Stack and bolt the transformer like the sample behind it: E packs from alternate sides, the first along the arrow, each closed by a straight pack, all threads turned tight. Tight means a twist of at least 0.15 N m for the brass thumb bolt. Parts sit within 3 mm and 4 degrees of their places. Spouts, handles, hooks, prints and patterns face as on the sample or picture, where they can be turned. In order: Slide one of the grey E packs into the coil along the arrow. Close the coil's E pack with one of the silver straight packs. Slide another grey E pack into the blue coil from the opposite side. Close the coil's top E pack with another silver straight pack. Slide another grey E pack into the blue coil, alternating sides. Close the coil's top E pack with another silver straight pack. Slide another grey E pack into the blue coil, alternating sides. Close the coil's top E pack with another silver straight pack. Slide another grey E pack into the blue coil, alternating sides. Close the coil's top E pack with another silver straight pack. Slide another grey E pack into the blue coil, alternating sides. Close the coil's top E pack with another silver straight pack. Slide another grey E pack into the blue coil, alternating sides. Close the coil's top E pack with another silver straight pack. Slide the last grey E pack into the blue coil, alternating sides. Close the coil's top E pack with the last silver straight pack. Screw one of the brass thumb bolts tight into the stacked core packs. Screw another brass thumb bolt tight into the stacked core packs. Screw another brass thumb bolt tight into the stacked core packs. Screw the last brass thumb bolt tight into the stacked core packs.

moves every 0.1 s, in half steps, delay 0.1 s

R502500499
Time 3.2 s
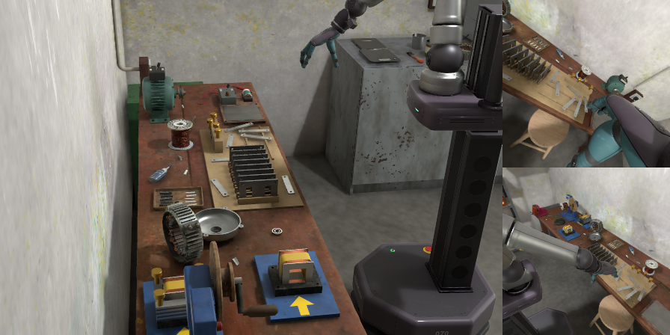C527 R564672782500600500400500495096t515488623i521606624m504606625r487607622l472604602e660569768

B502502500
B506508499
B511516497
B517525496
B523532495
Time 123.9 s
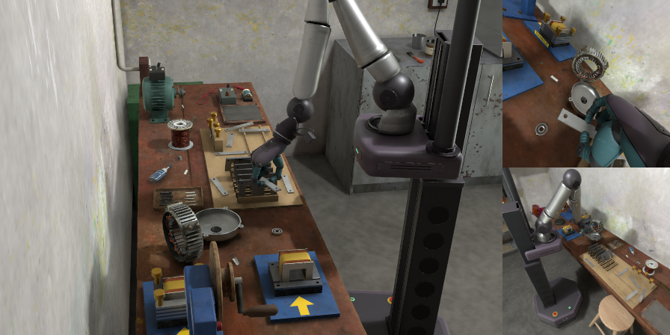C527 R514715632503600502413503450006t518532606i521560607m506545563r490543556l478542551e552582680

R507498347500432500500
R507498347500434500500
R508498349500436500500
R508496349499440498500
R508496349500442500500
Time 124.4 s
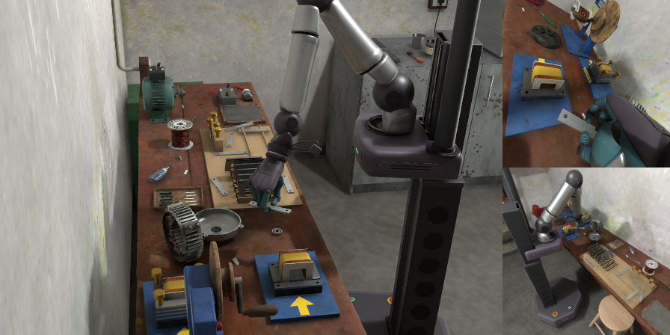C527 R516715598502600504450505414006t518532607i521560607m506545563r490543556l478542551e543587664

R508496349500444500500
R509498351500446500500
R508504353500450500500
R507516362500454500500e469564409
R505542392500462500500t502510495i499489495
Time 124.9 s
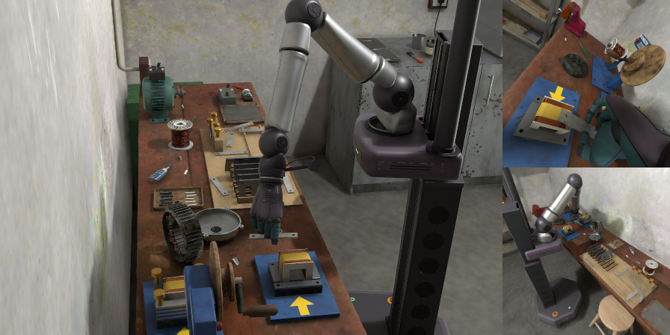C527 R517715564501600506491506401006t518532607i521560607m506545563r490543556l478542551e535596644

R505564429500470500500
R503564468498482501500t502511494
R501548488t502513493i501492497
R502524499498498501500
R503510501
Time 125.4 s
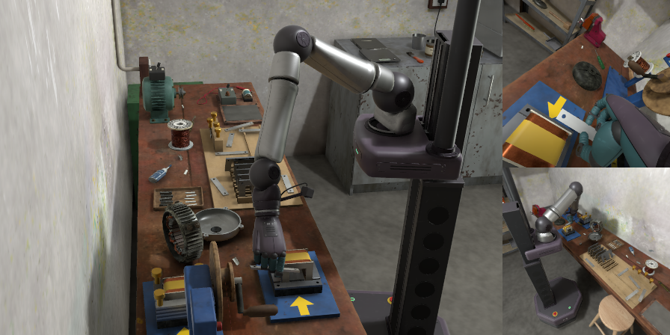C527 R518727548500600506512506401006t518531608i519558606m506545563r490543556l478542551e528611632

hold
hold
Rt502513491i501493497
hold
hold
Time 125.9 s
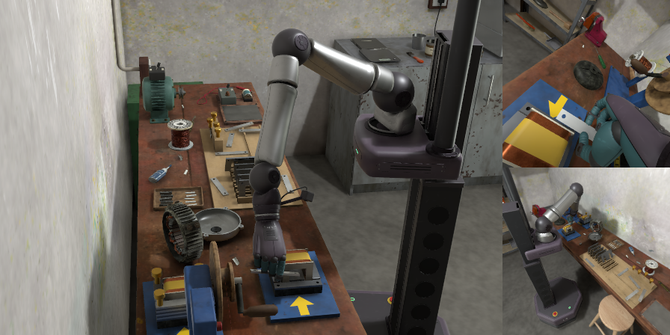C527 R518729548499600506513506401006t518531608i519558606m506545563r490543556l478542551e528613632

R502496504
R503496505
hold
R502498504i501494498
hold
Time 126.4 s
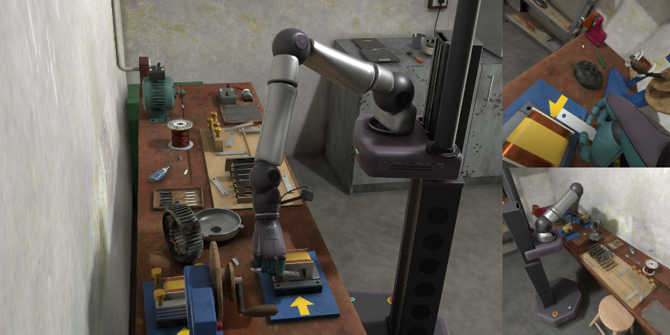C527 R518729548499600506513506401006t519531608i519558606m506545563r490543556l478542551e528612633

hold
R511518504510502502500
R518540505519502502500
R520550504521502503500
R515546504514502502500t501510493i501495499
